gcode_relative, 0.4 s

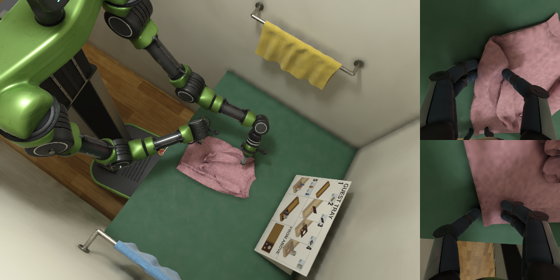R 399 160 818, 0 -5 -100, 8 -100 5, 35, tips 0 -26 145, 12 26 147, -12 26 147. L 640 155 819, 0 -7 -100, 5 -100 7, 42, tips 0 30 145, 12 -29 147, -12 -29 147. Base. Camera 537 -327 2170, -6 34 -94, 91 40 9

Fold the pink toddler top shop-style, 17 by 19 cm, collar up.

T1 G91 G1 X0.6 Y-3.2 Z-0.3 A0.0 B0.0 C0.0 S0.0
T1 M100 (thumb) 0.0 22.2 -8.5
T1 M100 (index) 0.0 -18.6 -5.6
T1 M100 (middle) 0.0 -18.5 -6.4
T2 G91 G1 X0.2 Y-2.8 Z-0.4 A0.0 B0.0 C0.0 S0.0
T2 M100 (thumb) 0.0 -20.1 -7.9
T2 M100 (index) 0.0 17.6 -4.7
T2 M100 (middle) 0.0 16.1 -4.8
